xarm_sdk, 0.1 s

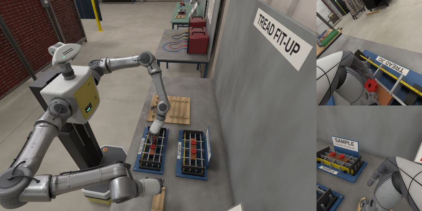R 628 -401 151, -5 50 -87, 99 10 0, 21, tips 14 25 134, 17 77 136, 7 47 80, -11 43 71. L 563 -75 59, 1 0 -100, 37 93 1, 24, tips 15 -29 134, 25 -70 135, 6 -69 135, -11 -46 60. Base. Camera 730 -753 959, -14 74 -66, 99 17 -3
right.set_servo_cartesian([628.3, -400.7, 151.4, 180.0, -29.9, 96.0])
right.set_gripper_position(172)
right.move_thumb(14.3, 24.6, 133.7)
right.move_index(16.7, 76.7, 135.7)
right.move_middle(6.5, 47.0, 79.6)
right.move_ring(-10.8, 43.4, 71.0)
left.set_servo_cartesian([563.3, -75.3, 59.1, 179.7, 0.5, 158.6])
left.set_gripper_position(194)
left.move_thumb(15.1, -29.3, 133.8)
left.move_index(25.5, -69.6, 135.2)
left.move_middle(5.9, -68.8, 135.0)
left.move_ring(-10.7, -46.2, 60.1)
base.move(0.0, 0.0, 0.0)

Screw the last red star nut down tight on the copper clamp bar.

right.set_servo_cartesian([628.3, -400.8, 151.5, 180.0, -29.9, 96.0])
right.set_gripper_position(175)
right.move_thumb(14.2, 24.6, 133.7)
right.move_index(17.2, 76.6, 135.6)
right.move_middle(6.2, 47.5, 79.5)
right.move_ring(-10.8, 43.3, 70.3)
left.set_servo_cartesian([564.6, -74.5, 59.1, 180.0, -0.1, 130.6])
left.set_gripper_position(72)
left.move_thumb(15.1, -48.3, 127.8)
left.move_index(23.7, -59.1, 132.0)
left.move_middle(6.7, -59.8, 130.7)
left.move_ring(-10.6, -45.8, 60.2)
base.move(0.1, 0.1, 0.0)
